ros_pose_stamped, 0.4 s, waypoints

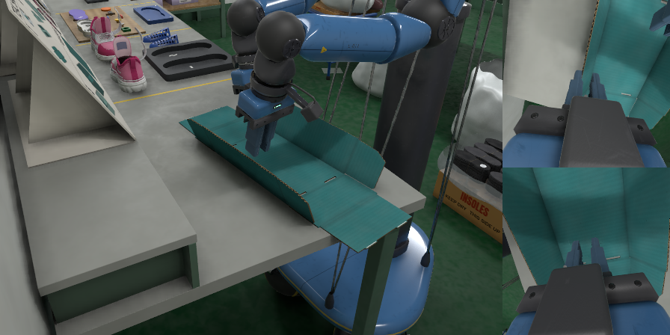R 402 1 75, -2 29 -96, 100 3 -1, 19. L 506 127 114, 2 -23 -97, -99 -11 1, 16. Base. Camera 930 723 558, -47 -68 -56, -83 56 0
right_pose: {position: {x: 0.4017, y: 0.0014, z: 0.0750}, orientation: {x: -0.691, y: -0.708, z: -0.100, w: 0.109}}
right_gripper: {position: 0.0192}
left_pose: {position: {x: 0.5060, y: 0.1270, z: 0.1143}, orientation: {x: 0.741, y: -0.662, z: 0.081, w: 0.079}}
left_gripper: {position: 0.0163}
base: {forward: 0.0000, left: 0.0000, turn_left: 0.000}

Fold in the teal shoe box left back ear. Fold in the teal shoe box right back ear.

right_pose: {position: {x: 0.4773, y: -0.0606, z: 0.1028}, orientation: {x: -0.727, y: -0.685, z: -0.023, w: 0.042}}
right_gripper: {position: 0.0362}
left_pose: {position: {x: 0.5078, y: 0.1963, z: 0.1096}, orientation: {x: 0.771, y: -0.636, z: 0.017, w: 0.036}}
left_gripper: {position: 0.0362}
base: {forward: -0.0001, left: 0.0001, turn_left: 0.000}
